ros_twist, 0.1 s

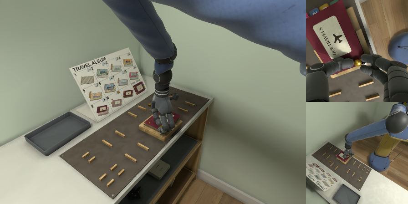R 528 -683 44, 0 -1 -100, -69 73 -1, 17, tips 0 -20 159, 15 19 160, -15 19 160. Base. Camera 358 16 633, 24 -81 -53, -96 -29 0

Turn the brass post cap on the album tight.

twist: {linear: {x: 0.004, y: -0.005, z: 0.000}, angular: {x: -0.03, y: 0.00, z: 1.89}}
gripper: {position: 0.017}
thumb: {thumb_x: 0.000, thumb_y: 0.000, thumb_z: 0.000}
index: {index_x: 0.000, index_y: 0.000, index_z: 0.000}
middle: {middle_x: 0.000, middle_y: 0.000, middle_z: 0.000}
cmd_vel: {linear: {x: 0.000, y: 0.000}, angular: {z: 0.00}}
